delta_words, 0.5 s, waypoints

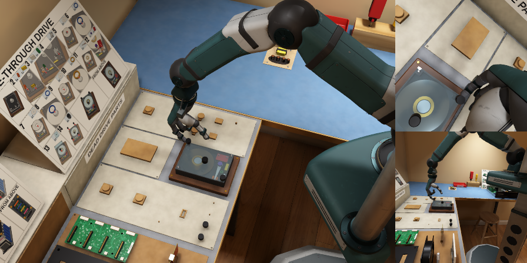R -11 1058 812, 54 80 -26, -72 60 35, 49, tips 15 3 124, 15 92 125, 6 44 74. Base. Camera 1145, 0 79 62, 100 0 0

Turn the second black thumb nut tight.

R left 18 near 14 cw 66 close 15t500500500i500491500m500500499 B500500500
